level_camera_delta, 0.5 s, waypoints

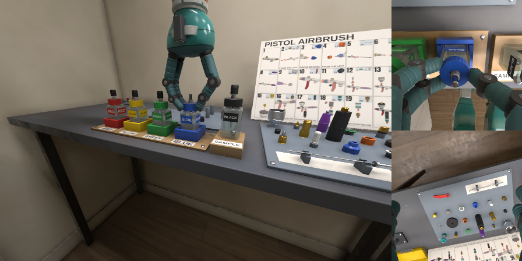R 245 -138 55, 0 100 0, -83 0 56, 126, tips 0 -75 146, 12 74 147, -12 74 147. L -10 40 275, -1 100 0, 90 0 -44, 23, tips 0 20 145, 12 -23 146, -12 -19 146. Base. Head 34 20. Camera 122, 0 35 94, 100 0 0

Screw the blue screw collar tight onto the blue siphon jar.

R500500500 L498500499499614500485t500484494i500514496m500511496 B500500500
